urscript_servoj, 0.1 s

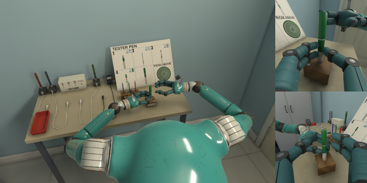R joints 51 55 -18 98 -45 47 -162, 553 -101 131, 22 98 -2, 98 -22 0, 45, tips 0 -32 146, 12 30 147, -12 30 147. L joints 60 41 -39 98 -70 22 -147, 566 -50 71, 34 -94 -5, -94 -34 1, 6, tips 0 11 144, 12 -12 146, -12 -12 145. Torso joints 390. Base. Camera -361 136 863, 78 -10 -62, -17 -98 -6
servoj([0.8912, 0.9516, -0.3180, 1.7056, -0.7900, 0.8231, -2.8254]) # right
rq_move(165) # right
set_thumb([0.000, -0.032, 0.146]) # right
set_index([0.012, 0.030, 0.147]) # right
set_middle([-0.012, 0.030, 0.147]) # right
servoj([1.0522, 0.7212, -0.6743, 1.7169, -1.2219, 0.3788, -2.5570]) # left
rq_move(243) # left
set_thumb([0.000, 0.011, 0.144]) # left
set_index([0.012, -0.012, 0.146]) # left
set_middle([-0.012, -0.012, 0.145]) # left
set_torso([0.390])
set_base([0.000, 0.000, 0.0000])

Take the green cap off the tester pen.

rq_move(164) # right
set_thumb([0.000, -0.031, 0.146]) # right
set_index([0.012, 0.031, 0.147]) # right
set_middle([-0.012, 0.031, 0.147]) # right
rq_move(255) # left
set_thumb([0.000, -0.021, 0.122]) # left
set_index([0.012, 0.016, 0.130]) # left
set_middle([-0.012, 0.014, 0.131]) # left
set_base([0.000, 0.000, -0.0001])
